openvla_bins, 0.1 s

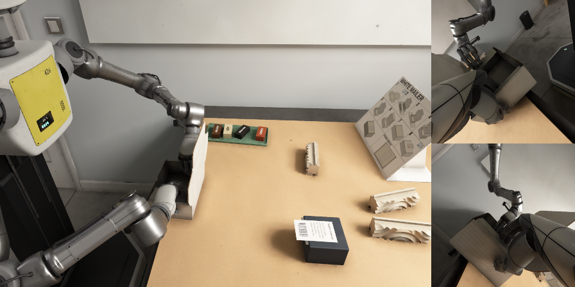R -136 196 1026, 27 36 89, -1 -93 37, 45, tips 14 21 134, 25 83 135, 7 81 135, -11 79 131. L -103 109 1226, 14 85 51, 28 -53 80, 3, tips 17 -42 132, 22 -61 133, 6 -60 134, -11 -58 131. Base. Camera 805, -2 -83 -56

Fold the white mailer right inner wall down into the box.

128 131 131 114 130 132 93 128 128 128 128 128 128 128 128 128 128 127 128 128 128 128 128 128 128 1 128 128 128 128 128 128 128 128 128 128 128 128 128 128 128
